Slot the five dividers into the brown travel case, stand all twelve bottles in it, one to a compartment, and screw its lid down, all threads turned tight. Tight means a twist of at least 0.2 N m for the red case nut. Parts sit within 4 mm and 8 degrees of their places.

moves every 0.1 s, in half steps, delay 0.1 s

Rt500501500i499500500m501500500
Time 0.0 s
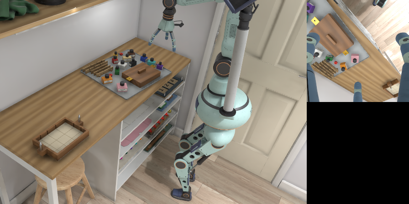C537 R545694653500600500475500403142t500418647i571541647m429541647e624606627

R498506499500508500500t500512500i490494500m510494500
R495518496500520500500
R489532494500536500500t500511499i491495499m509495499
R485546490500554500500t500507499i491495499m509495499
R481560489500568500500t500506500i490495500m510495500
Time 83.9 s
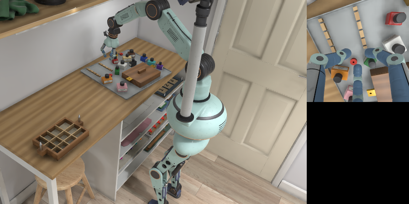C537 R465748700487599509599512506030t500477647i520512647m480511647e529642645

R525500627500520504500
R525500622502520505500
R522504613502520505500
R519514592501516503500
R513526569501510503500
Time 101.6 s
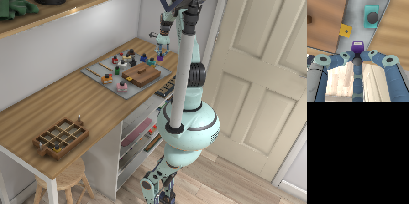C537 R547741712500600501573499568012t500485645i511507644m488507644e559630640

R441470407498462499500
R435486395498458499500
R432498389498456499500
R429502386498454499500
R429500388498454499500
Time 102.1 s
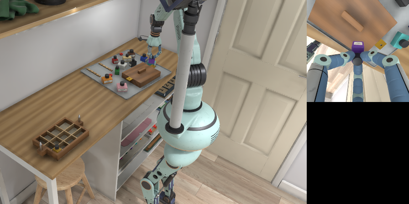C537 R529737683501600501541499591012t500485645i511507644m488507644e551616622

R429500386497454501500
R429502386497456501500
R429502386497454501500
R427500387497454501500
R429500388498456499500
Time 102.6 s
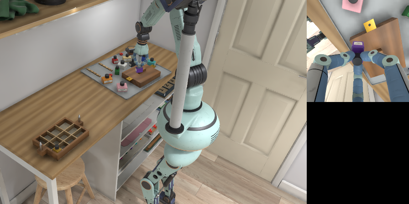C537 R510737652501600501498499600012t500485645i511507644m488507644e545609606

R429502388498456499500
R429502388497454501500
R429500386497454501500
R429500386497454501500
R428500385497454501500
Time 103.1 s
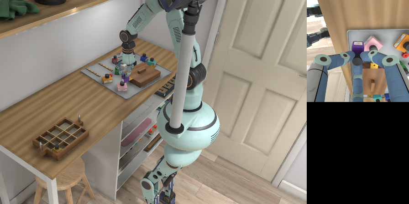C537 R491737621501600501457499590012t500485645i511507644m488507644e538607593

R428502385497456501500
R427502387497456501500
R427500387497454501500
R429500386498454499500
R428500385497454501500
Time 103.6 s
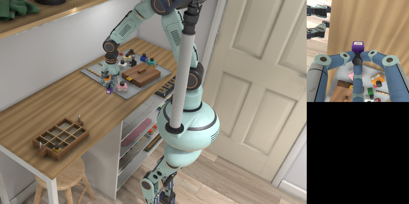C537 R472737590501600501423500564012t500485645i511507644m488507644e528609581

R428502385496456500500
R426502385497454501500
R428500385497454501500
R428500385498454499500
R427502387498456499500
